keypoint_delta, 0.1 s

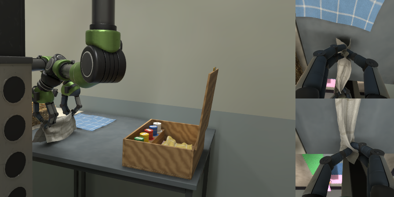R -401 311 1032, 0 100 0, 97 0 -24, 0, tips 0 10 139, 12 21 145, -12 21 145. L -343 310 1215, 0 100 0, 96 0 -26, 0, tips 0 7 141, 12 -6 144, -12 -5 145. Base. Camera 1200, 1 18 98, 100 -5 0

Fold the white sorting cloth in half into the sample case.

R510477497500499498500499497t500511493i500484495m500486495 L513477496500499499500499499t500486493i500512494m500516491
